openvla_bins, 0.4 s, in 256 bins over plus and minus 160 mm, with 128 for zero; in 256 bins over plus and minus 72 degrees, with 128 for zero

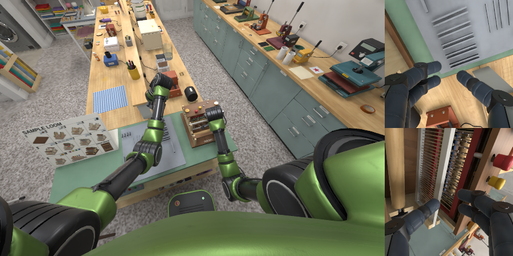R 111 -63 858, -14 -24 96, -51 -82 -27, 25, tips 0 -22 145, 12 20 147, -12 20 146. L -222 -116 821, -4 52 86, -99 -11 2, 21, tips 0 20 145, 12 -19 147, -12 -19 147. Base. Camera 899, 0 -52 -85

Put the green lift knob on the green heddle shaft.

54 178 125 117 121 156 50 128 128 128 128 128 128 128 128 128 40 149 116 132 120 117 44 128 128 128 128 128 128 128 128 128 128 128 128
